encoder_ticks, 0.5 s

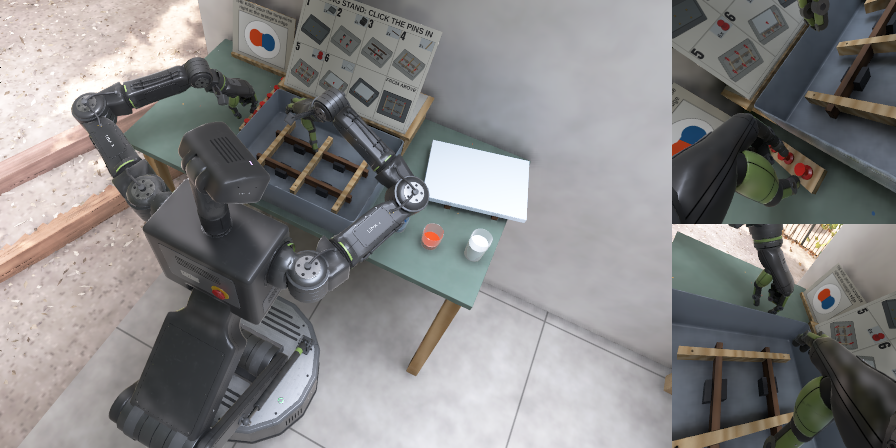R joints 94 24 -67 99 86 -76 21, 456 33 945, -1 4 -100, 55 83 3, 96, tips 15 -33 110, 21 126 110, 4 127 111, -13 128 107, -30 121 88. L joints 101 68 -89 109 88 -60 14, 498 260 874, 5 -2 -100, -87 50 -5, 15, tips 15 -25 124, 15 -68 125, 6 -43 74, -10 -40 66, -22 -39 59. Torso joints 233. Base. Camera -415 -462 2002, 51 21 -84, 46 -89 6
3114,2319,1285,3179,3025,1179,2286,96,15,-33,110,21,126,110,4,127,111,-13,128,107,-30,121,88,3193,2819,1037,3288,3052,1365,2202,15,15,-25,124,15,-68,125,6,-43,74,-10,-40,66,-22,-39,59,233,0,0,2048

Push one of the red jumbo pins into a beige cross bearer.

3023,2278,1244,3172,2963,1259,2226,96,15,-33,110,21,125,110,4,127,111,-13,128,107,-30,123,87,3193,2819,1037,3288,3052,1365,2203,16,15,-25,125,15,-69,125,6,-43,75,-10,-40,66,-21,-39,59,233,0,0,2048
